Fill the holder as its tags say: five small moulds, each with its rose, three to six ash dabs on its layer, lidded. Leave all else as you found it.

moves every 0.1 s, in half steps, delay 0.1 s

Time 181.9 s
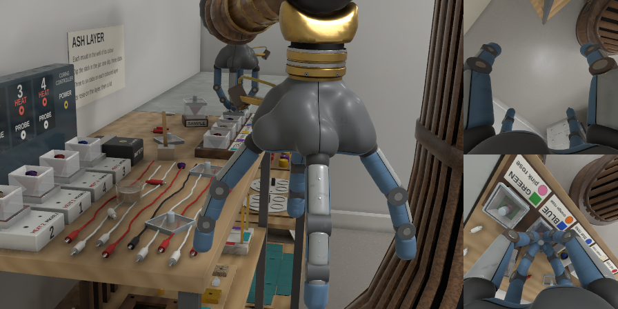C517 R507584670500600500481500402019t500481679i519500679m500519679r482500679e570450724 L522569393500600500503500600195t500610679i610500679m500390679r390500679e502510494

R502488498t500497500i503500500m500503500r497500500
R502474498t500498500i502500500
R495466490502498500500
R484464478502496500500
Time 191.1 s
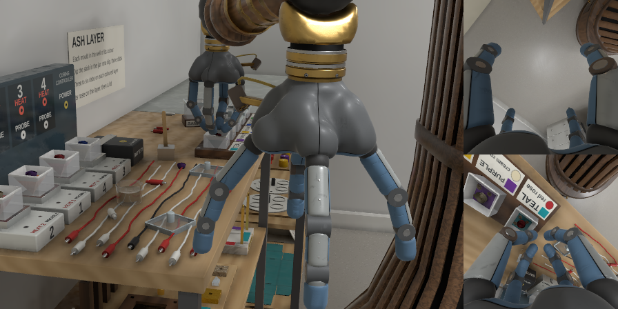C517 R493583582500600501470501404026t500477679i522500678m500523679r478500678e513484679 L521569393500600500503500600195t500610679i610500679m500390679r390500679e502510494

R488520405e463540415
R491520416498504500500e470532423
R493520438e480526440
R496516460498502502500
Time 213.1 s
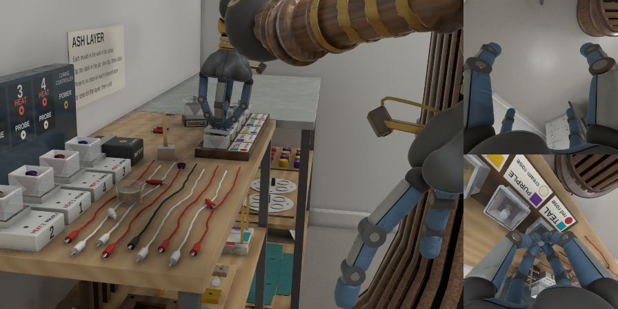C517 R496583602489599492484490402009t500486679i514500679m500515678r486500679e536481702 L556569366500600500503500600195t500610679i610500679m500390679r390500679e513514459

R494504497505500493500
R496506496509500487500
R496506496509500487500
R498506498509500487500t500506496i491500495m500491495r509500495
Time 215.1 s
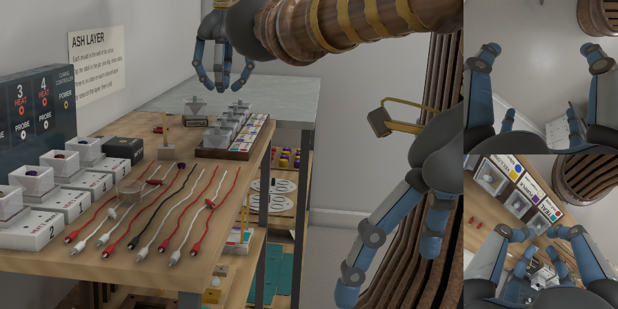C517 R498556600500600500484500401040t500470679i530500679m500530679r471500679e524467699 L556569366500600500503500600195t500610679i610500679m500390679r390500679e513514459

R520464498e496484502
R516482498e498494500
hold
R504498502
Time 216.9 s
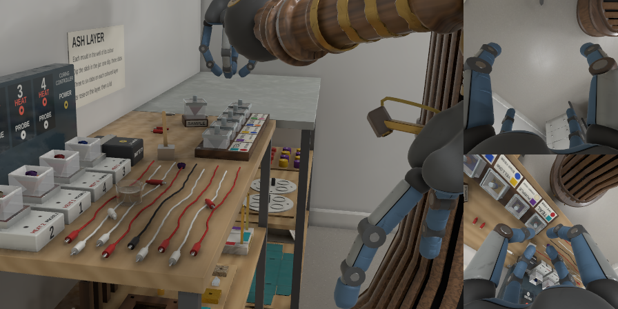C517 R502549600500600500484500401040t500470679i530500679m500530679r471500679e524462700 L556569366500600500503500600195t500610679i610500679m500390679r390500679e513514459

done
